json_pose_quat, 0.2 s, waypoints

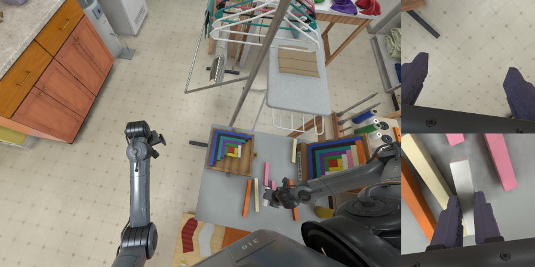R 48 -348 958, 0 0 -100, -70 -71 0, 18. L 501 99 1128, 0 0 -100, 0 100 0, 94. Base. Camera 211 -23 1864, 33 -15 -93, -41 -91 0
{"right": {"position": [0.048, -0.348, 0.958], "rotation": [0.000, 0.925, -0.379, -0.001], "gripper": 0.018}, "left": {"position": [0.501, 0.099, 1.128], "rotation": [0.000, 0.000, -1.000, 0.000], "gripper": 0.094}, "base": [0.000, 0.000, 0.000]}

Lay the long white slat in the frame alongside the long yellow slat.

{"right": {"position": [0.084, -0.339, 0.965], "rotation": [0.000, 0.887, -0.462, -0.001], "gripper": 0.000}, "left": {"position": [0.502, 0.100, 1.129]}}
